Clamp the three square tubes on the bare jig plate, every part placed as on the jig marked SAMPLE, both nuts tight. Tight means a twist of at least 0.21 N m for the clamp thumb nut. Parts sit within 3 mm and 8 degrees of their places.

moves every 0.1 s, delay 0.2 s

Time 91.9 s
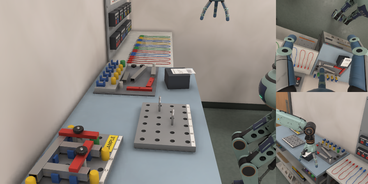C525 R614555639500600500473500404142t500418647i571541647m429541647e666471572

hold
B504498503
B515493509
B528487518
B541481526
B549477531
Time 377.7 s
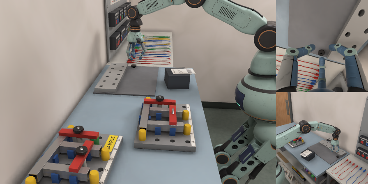C525 R497609617499600500403499524043t500470646i526515646m475515646e571524578

R497515511501496501500
R498511505
R499506501
R500503500500500500500
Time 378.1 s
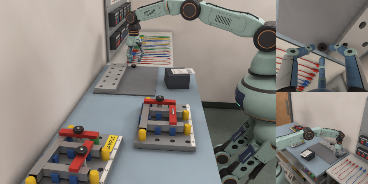C525 R495616627499600500401499512043t500470646i526515646m475515646e569538584

hold
hold
R500500500
hold
hold
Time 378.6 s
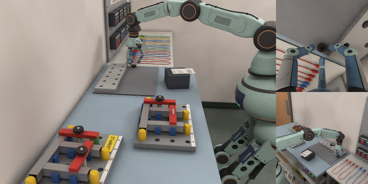C525 R495618628499600500401499512043t500470646i526515646m475515646e569539584

R500503499
R500506499
R500508499
R500508500
R500508500
R500507500
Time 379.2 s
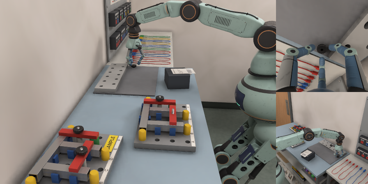C525 R495620627499600500401499512043t500470646i526515646m475515646e569539584

R500505500
hold
R500501500
hold
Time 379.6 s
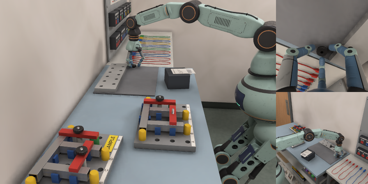C525 R495623627499600500401499512043t500470646i526515646m475515646e568541584

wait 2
Rt500504500i497498500m504498500
hold
Rt500504500i497498500m504498500
Rt500504500i496498500m504498500
Rt500504500m504498500
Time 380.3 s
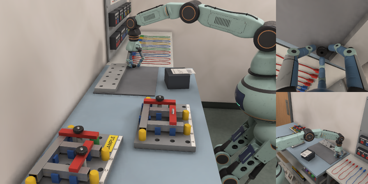C525 R495623627499600500401499512038t500473646i524514646m477513646e568541584

Rt500504500i496498500m504497500
Rt500504500i496498500m504497500
Rt500499500i496498500m499500500
Rt500502499i497498499m504498498
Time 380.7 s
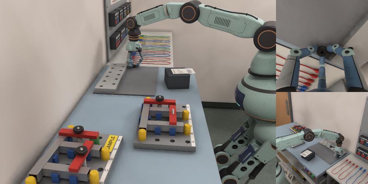C525 R495623627499600500401499512029t500478647i520512646m481511647e568541584

Rt500506497i494496497m508495496
Rt500507497m509495496
Ri494496497
R500499500t500506498m507495497
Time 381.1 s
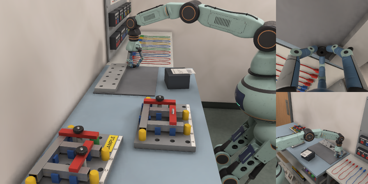C525 R495623627499600500401499512027t500478646i519511646m482511646e568541584

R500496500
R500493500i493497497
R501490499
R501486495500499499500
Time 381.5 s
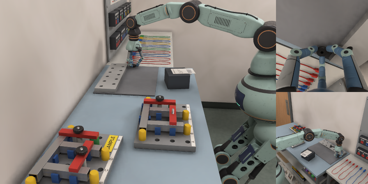C525 R495622627499600500401499512027t500478646i519511646m482511646e569540584

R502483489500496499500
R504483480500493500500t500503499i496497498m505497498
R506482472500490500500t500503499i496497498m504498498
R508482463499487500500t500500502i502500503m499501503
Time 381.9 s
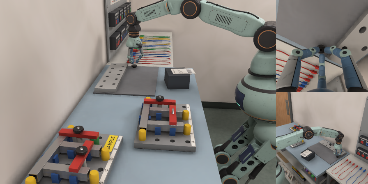C525 R496616624499600501400499508014t500484644i513508644m488506644e569535582

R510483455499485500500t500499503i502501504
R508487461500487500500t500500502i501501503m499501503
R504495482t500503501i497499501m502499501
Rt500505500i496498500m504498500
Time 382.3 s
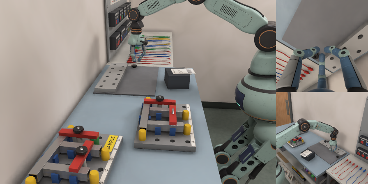C525 R499609607498600500401498488014t500484646i513507646m488507646e573518573

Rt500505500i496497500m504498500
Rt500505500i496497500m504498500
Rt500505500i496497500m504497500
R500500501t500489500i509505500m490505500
